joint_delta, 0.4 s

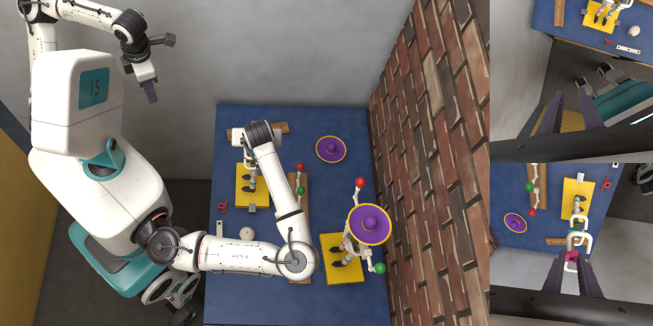R joints 113 57 -88 120 -78 78 -158, 442 -158 346, 32 30 -90, -68 73 0, 23. L joints 141 34 -94 107 138 -101 53, 301 119 456, -1 0 -100, -39 -92 0, 30. Torso joints 393. Base. Camera -40 -561 1474, 33 30 -90, 69 -72 1

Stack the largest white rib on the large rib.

R476509490518472478506477 B500500500
